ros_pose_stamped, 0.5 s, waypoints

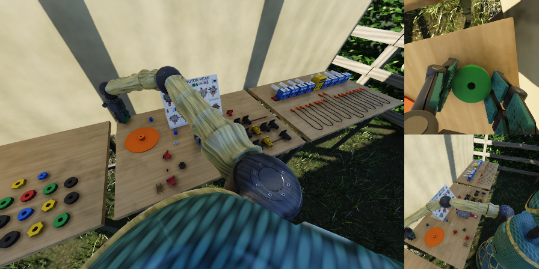R 998 -298 844, 0 0 -100, 50 -87 0, 51. Base. Head -52 48. Camera 100 -62 1492, 41 -53 -74, -79 -62 0
pose: {position: {x: 0.9981, y: -0.2976, z: 0.8442}, orientation: {x: 0.966, y: 0.260, z: -0.003, w: 0.001}}
gripper: {position: 0.0510}
base: {forward: 0.0000, left: 0.0000, turn_left: 0.000}
head: {pan: -0.907, tilt: 0.838}

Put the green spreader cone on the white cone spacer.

pose: {position: {x: 0.8561, y: -0.3546, z: 0.9782}, orientation: {x: 0.966, y: 0.259, z: -0.002, w: 0.000}}
gripper: {position: 0.0430}
base: {forward: 0.0001, left: 0.0000, turn_left: 0.000}
head: {pan: -0.905, tilt: 0.838}
